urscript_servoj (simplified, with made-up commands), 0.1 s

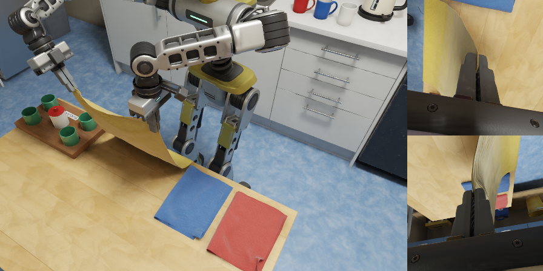R joints 113 27 -117 59 -35 78 104, 555 -124 1109, -8 49 -87, -99 -16 0, 2. L joints 124 29 -124 81 -58 81 -40, 507 178 1098, 0 0 -100, 99 16 0, 2. Torso joints 446. Base. Camera 886 656 1691, -54 -44 -72, -64 77 1
right: servoj([1.9681, 0.4657, -2.0498, 1.0312, -0.6145, 1.3700, 1.8159])
right: rq_move(251)
left: servoj([2.1646, 0.5032, -2.1574, 1.4122, -1.0160, 1.4199, -0.7046])
left: rq_move(251)
set_torso([0.446])
set_base([0.000, 0.000, 0.0000])

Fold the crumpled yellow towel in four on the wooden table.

right: servoj([1.8979, 0.4092, -2.0444, 0.9197, -0.6167, 1.3752, 1.7655])
right: rq_move(254)
left: servoj([2.1008, 0.4822, -2.1629, 1.3488, -1.0404, 1.3895, -0.7406])
left: rq_move(254)
set_base([0.000, 0.000, 0.0001])
